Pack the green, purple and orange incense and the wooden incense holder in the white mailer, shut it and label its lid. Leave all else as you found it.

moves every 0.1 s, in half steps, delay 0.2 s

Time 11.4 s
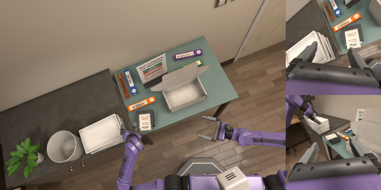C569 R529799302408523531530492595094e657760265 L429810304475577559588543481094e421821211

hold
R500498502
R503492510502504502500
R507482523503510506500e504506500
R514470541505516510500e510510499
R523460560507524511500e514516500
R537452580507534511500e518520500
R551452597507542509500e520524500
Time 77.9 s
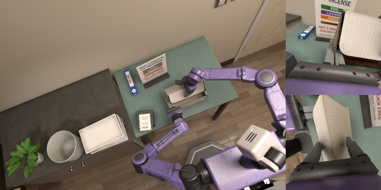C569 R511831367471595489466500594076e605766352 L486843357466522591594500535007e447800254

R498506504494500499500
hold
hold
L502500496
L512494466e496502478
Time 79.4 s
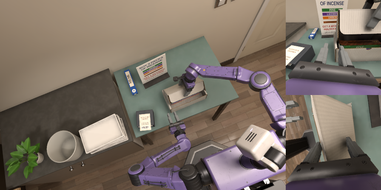C569 R510834368473595484466506594076e605767351 L488843330469520593593526526034e443794235

R505522489517500506500 L456518444493516549500
R505524487517500506500 L452516447495514549500
R505524487517498506500 L450514449495514549500
L446512452495514551500
L445510454495514551500
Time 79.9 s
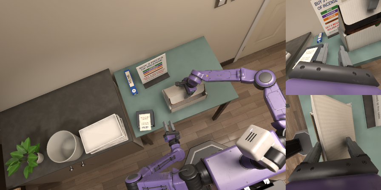C569 R511837366468595497467492594077e610766353 L480846318473514595581557514034e441787224

L443508456495514551500
L441508460495514551500
R500506498498500498500 L440508462493514549500
L438508467493514549500
L434510471493514549500
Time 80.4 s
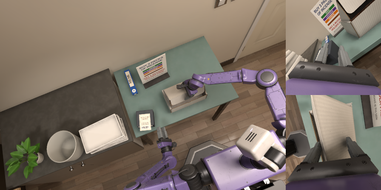C569 R512838365466594501466487593077e611766353 L469848309479509597557582505034e442779215

L435512473493514549500
L433516477493514549500
L432516481493516549500
L430514485495516549500
L434512489497516547500
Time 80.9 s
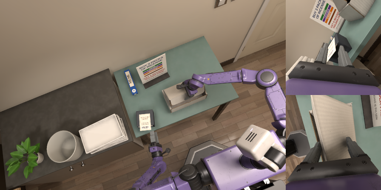C569 R512838365467594501466487593077e610766353 L456851303486508599526596496034e443774210

L453508493498512534500
L472506497
hold
hold
L500500500
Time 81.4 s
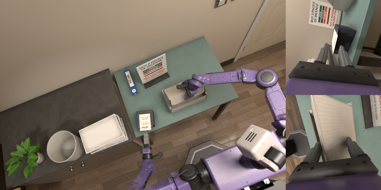C569 R512838365467594501466487593077e610766353 L446853301493507600501600493034e443774209

hold
R500510498500500500500 L499502508
R502514496506500501500 L499508524
R503520492512500503500 L498510538
R503524492515500504500 L497510543
R503526492513500505500 L496506541
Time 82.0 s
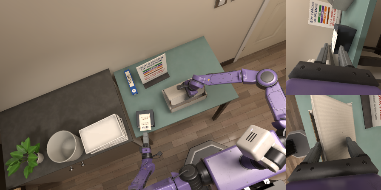C569 R512839365466594504467483593077e611766353 L446853304493507600500600493034e443775211

R503526490511500505500 L498502536
R503526490 L499500528
R503522488498500500500 L498500518
R504518485492500497507
R504516483485500496500
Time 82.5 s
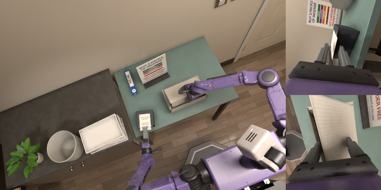C569 R512843363463592512468475591077e613766353 L445854311493507600501600493034e442777214

R504516485483500494504
R506520485479498492500
R505520487477500490505
R505520489475500491500
R503520494475500491500
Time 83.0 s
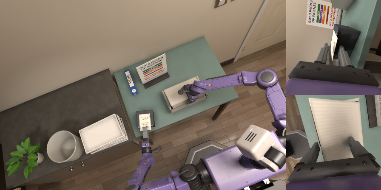C569 R513845360466594503466485593094e612769353 L445854311493507599501600493034e442778215

R502520496475500491500
R502520498477500492500
R500520498479500492500
R500518498483500494500
hold
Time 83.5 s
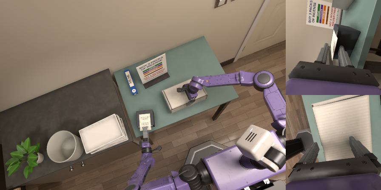C569 R513848359471595488466502594094e609773353 L445854311493507599501600493034e442778215

L500500502500500500467
hold
hold
hold
hold
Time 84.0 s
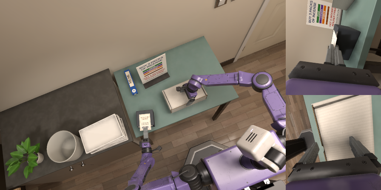C569 R513848359472595486466504594094e608773352 L445854311493507599501600493000e442778215

hold
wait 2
L498504502
hold
hold
L498502504
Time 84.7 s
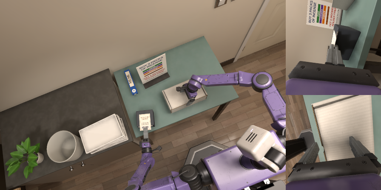C569 R513848359472595486466504594094e608773352 L445854311493507599501600493000e442778215

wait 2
R502486500 L499488494
R500456502 L500474484
R497428510494500503500 L501462476
R492412523497500510460 L504454467
R487418544496500523460 L511450473
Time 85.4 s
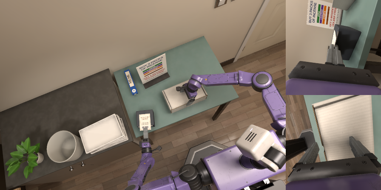C569 R513846360473595484466506594094e608771353 L445852310493508599501600493000e443775212

R477430567496498535460 L520448482
R471448584495498543460 L543448505
R471464586495498543460e515526504 L568450529500498500500e503484494
R481478564496500533486e508532501 L592452552
R490488537 L606460567500496500500
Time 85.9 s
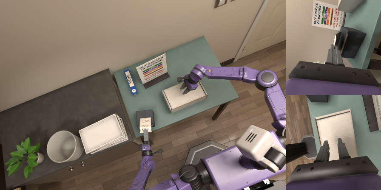C569 R509831370456588481465502593000e613772353 L449842306493507599501600493000e445769205

L613466576
L616474582500496500500
L616480584498494500500
L616486586498492500500
L616492584496488500500
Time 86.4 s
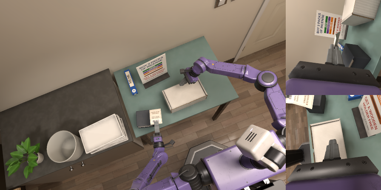C569 R508829376446582480465500594000e613774353 L470835321490507599501600493000e442777215

L616498582494486501500e506596632
L615502580492482499500e526602642
L615504580490480499500e546606648
L616502582492478497500e565602650
L616504582490478497500e582594646
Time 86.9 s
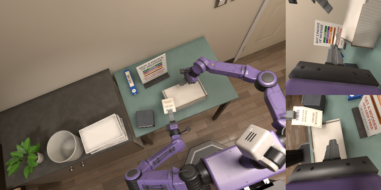C569 R507829377446582480465500594000e613774353 L492834338480510598502600490000e443796241

L614510584492478497500e600584638
L607516579490480497500e608572623
L578516556
L545508529496492498500
hold
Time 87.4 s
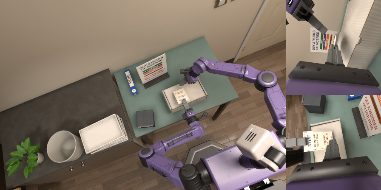C569 R508829377446582480465500594000e613774353 L514836355466516593506599485000e461812268

hold
hold
hold
hold
hold
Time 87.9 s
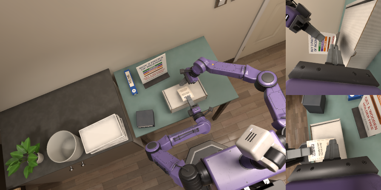C569 R507829376446582480465500594000e613774353 L518836357464517592507598484000e464813270

hold
hold
L498518504
R500504500 L497536510
R500528498500498500500 L498548514
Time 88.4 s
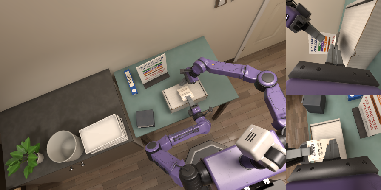C569 R507829376446582480465500594000e613774353 L518836357464517592507598484000e464813270

R500554498 L496546515
R502576496 L497540510
R502580498 L497534508
R502572496 L498522504
R502558498
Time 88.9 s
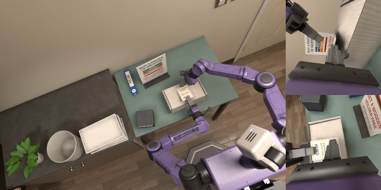C569 R507837376447582479464500593000e612779353 L517845359464517592506599484000e466815270

R500546498
R500536498
R500524498 L500500500
L500500500500500500514
L500498500
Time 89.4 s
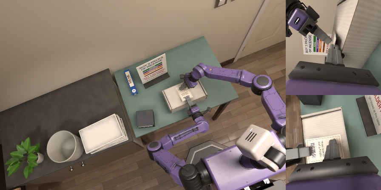C569 R507847376446582479464500593000e611784352 L517847360464517592506598484000e466815271

L502500496
L506498481
L514496462e498512484
L520494445e500516478
L522492441
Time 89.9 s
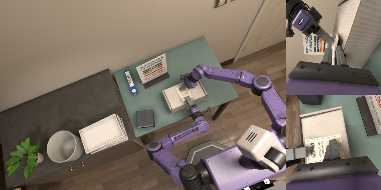C569 R508848376446582479464499593000e611784352 L518846359464517592506599484014e465815270

L516494458
L510498477
hold
hold
hold
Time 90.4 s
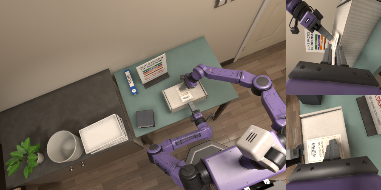C569 R508848376446582480464499593000e611784352 L521845350464517592506598484014e465817267

R502488500 L479492492500500500526
R504472496500498498530 L458484482
R508464481 L439478474
R512468462 L432474469
R522482441500500500500 L432472467e446462450
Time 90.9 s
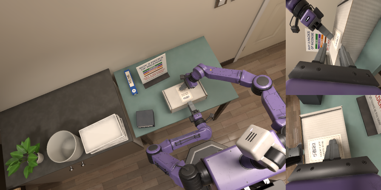C569 R508846376446582479463500593015e612782352 L518843348464518592506598484040e461815264

R527496431 L432474469e448460445
R524510443 L432474471e452458443
R514522464 L430474471
R506534483 L430474471
R501538494 L434476471
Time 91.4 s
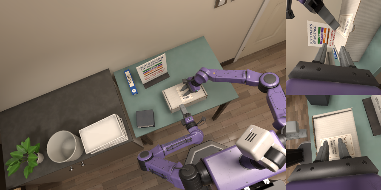C569 R512843365446582480463499593030e620781353 L504838342464517592506598484040e450806253

R500530498 L453482479
L475490489
hold
hold
L498500502
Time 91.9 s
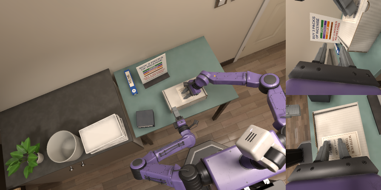C569 R512848364446582480463499593030e620783353 L494834337464517592506598484040e445799246

hold
hold
R502480500 L483500506500500500530
R504450502 L465502512
R517416504 L450500518
R535398508500500500540 L445500516
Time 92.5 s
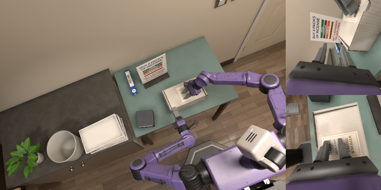C569 R513847364446582479463499593030e621782353 L493834338464517592506599484040e444798245

R566398511 L447498516
R591400518 L447498516
R607406525 L448500518
R614408528 L446500518
R615412526 L446500518
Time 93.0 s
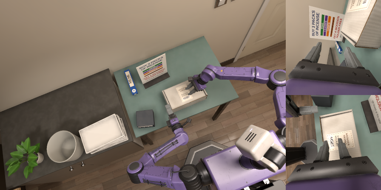C569 R523828366446582480464499593035e634771354 L482834341464517592506599484070e442792240

R611416522 L443500516
R582438515 L445500516
L445500516
L447500516
L447502516
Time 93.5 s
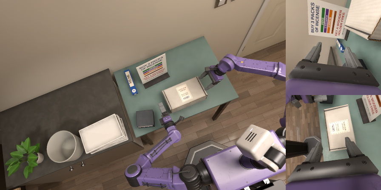C569 R543812371446582480464499593070e651765350 L471834344464517592506599484070e440788237

R500500500 L461500512e499494488
L479500506e501502490
Le501504494
hold
hold
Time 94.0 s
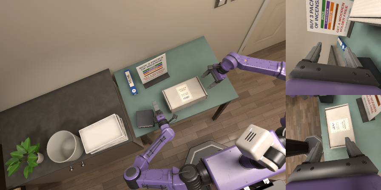C569 R544811371446582479463500593070e651765350 L463834347464517592507598484070e440787235

hold
hold
hold
hold
hold
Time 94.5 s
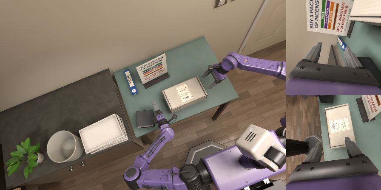C569 R544811371446582479463500593070e651765350 L463834347464517592506598484070e440787235

hold
hold
hold
hold
hold
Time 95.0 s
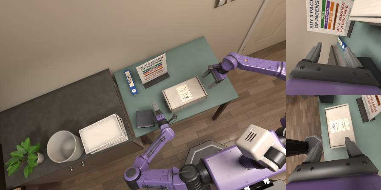C569 R544811371446582479463500593070e651765350 L463834347464517592506598484070e440787235

done
